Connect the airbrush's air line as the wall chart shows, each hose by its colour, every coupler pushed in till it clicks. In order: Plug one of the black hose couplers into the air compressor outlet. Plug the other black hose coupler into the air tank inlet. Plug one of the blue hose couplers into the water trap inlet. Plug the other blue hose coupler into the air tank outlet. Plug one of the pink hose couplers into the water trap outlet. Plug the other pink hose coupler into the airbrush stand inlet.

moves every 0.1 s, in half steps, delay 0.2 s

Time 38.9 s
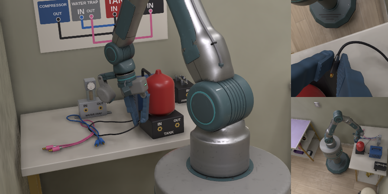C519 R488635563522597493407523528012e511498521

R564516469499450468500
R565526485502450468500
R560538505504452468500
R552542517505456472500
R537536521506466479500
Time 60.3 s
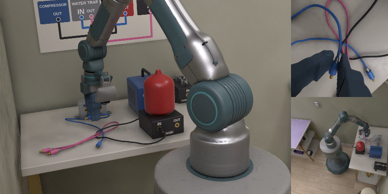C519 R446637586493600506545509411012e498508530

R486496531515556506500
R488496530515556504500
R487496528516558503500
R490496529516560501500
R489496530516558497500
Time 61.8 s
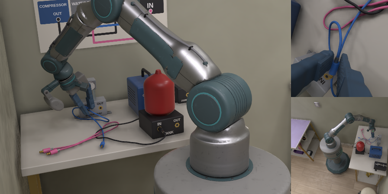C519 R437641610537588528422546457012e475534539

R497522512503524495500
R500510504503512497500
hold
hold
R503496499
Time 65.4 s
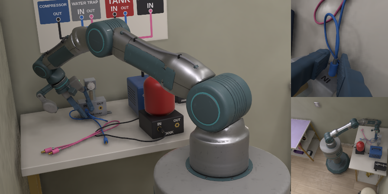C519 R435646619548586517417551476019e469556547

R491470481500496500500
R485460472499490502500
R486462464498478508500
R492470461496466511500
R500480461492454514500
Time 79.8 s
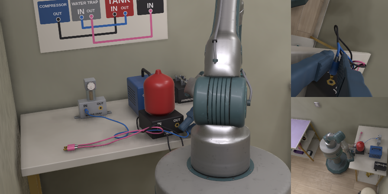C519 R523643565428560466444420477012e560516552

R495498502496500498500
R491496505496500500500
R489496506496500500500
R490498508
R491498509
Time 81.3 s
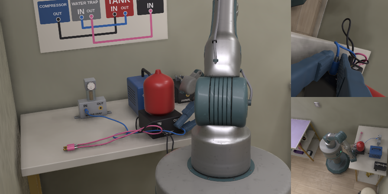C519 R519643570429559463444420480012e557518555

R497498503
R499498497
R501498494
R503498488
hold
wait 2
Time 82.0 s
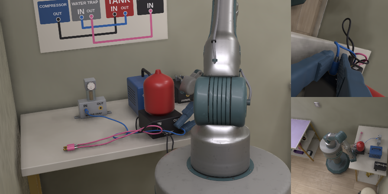C519 R519643570428560464444420479012e557517554

R502498490498498499510
R502498490500498500508
R501498492
hold
R500498500
R504494500
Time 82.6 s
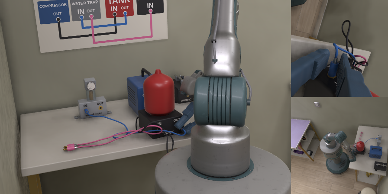C519 R520643569428560464444420479020e557517554

R512488499
R523474497
R530460496
R526440492501500498500
R511428485502498496500
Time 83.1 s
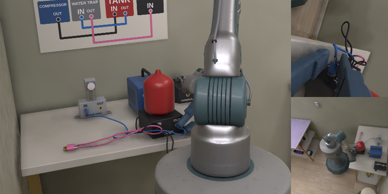C519 R522641569429560463444420479020e558516553

R485424475504492491500
R464428468508486488500
R442436464510482483500
R431448458514478480500
R422460455518474480500
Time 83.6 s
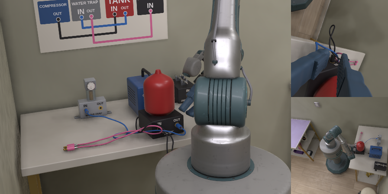C519 R521623564435566462440425472020e550500533

R418468454518472481500
R413476457518470483500
R410482461519468487500
R405490471518464491500
R400498481515460492503
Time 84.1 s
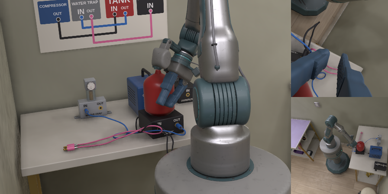C519 R503615554455581461437441450020e538491517

R395504495513458493503
R393508505512456495500
R393510511510454498500
R393512515510452497500
R392512516510452497500
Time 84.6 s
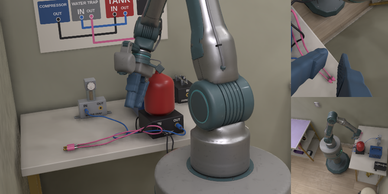C519 R476615551478589460458455421023e521493516

R391514518510452498500
R393516518508452500500
R394518519508452500500
R397522519508454501500
R406524516508458502500
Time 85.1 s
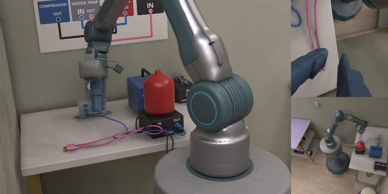C519 R451618555496592462491462408023e504501523

R431522512506468502500
R456516508504480503500
R481506504
R494502501502498502500
hold
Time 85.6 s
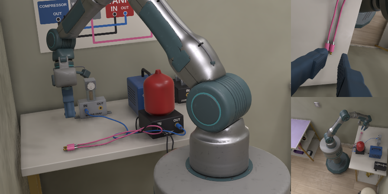C519 R430624559508594467520467408023e487513527

R503498497
hold
R506502499
R514512503500498500500
R527532508500496500500
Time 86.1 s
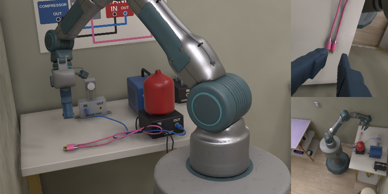C519 R429625559507594468522467408023e487514527

R540552514500494500500
R550566516500492500500
R553568518500492500500
R546558515502494501500
R534542512502496501500
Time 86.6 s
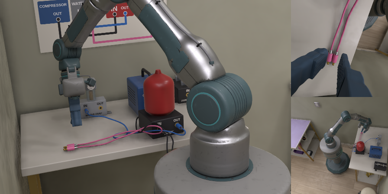C519 R436635562509594468525467409023e487516531

R519520506
R510506501
hold
hold
R501498498
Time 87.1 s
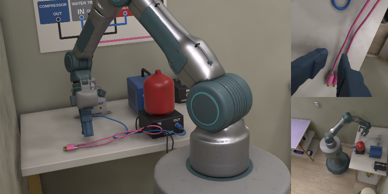C519 R444644565509594469528467410023e487519535

hold
R497502495500498500500
R495508490
R494516486501498498500
R495520484
R496520486
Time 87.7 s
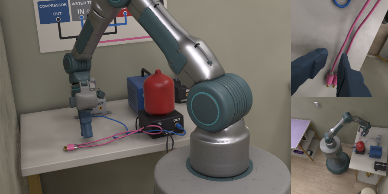C519 R443646564510594469529467410023e486520535

R499518489
R502514492
R502508494
R500502494
R496502492
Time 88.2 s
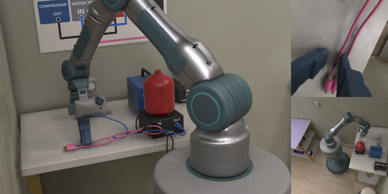C519 R442651562511594469529467410023e484522535

R489502488
R484502484500498500500
R480502483
R478502484
R475502486
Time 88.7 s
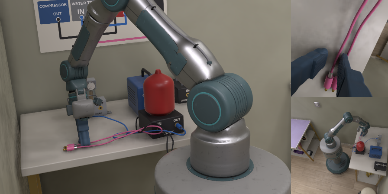C519 R440651560511595470529468410023e483522535

R477502486
R476502488
R478502491497498503497
R482502492
R490500493
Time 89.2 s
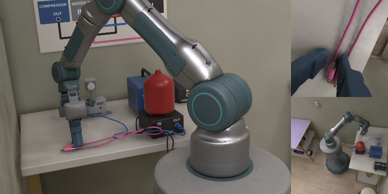C519 R434651559511595471529469410023e480523533

R496500494
R501498498497500501500
R503498499
hold
hold
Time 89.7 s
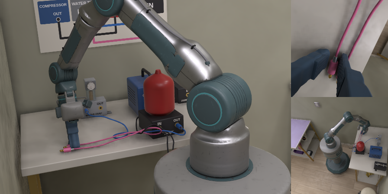C519 R432651558510595469530468410020e479524533

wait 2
R503500499
R503504499500500500497
R503506497
R503506497
R504504495500500500484
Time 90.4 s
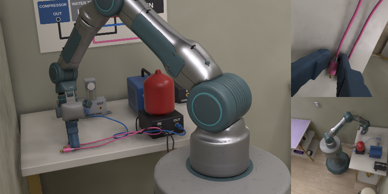C519 R432652558510595470530468410017e479524533

hold
hold
hold
hold
R503494497
R503484497
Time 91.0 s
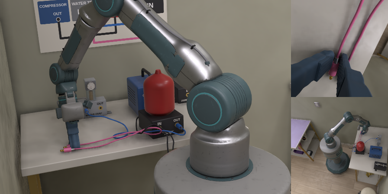C519 R432652558510595470530468410012e479525533

R500464500
R499450504
R498450506
R501460504
R502478501
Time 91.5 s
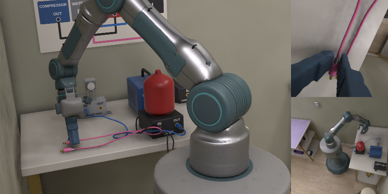C519 R432647558510595470530468410012e481522532

hold
hold
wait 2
R503496497
hold
hold
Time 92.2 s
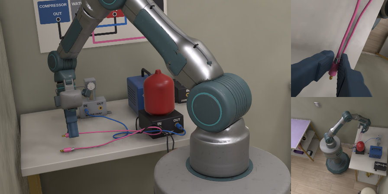C519 R432642559510595469530468410012e482520531

hold
E502499
E515495
E536488
E551483
E547484
hold
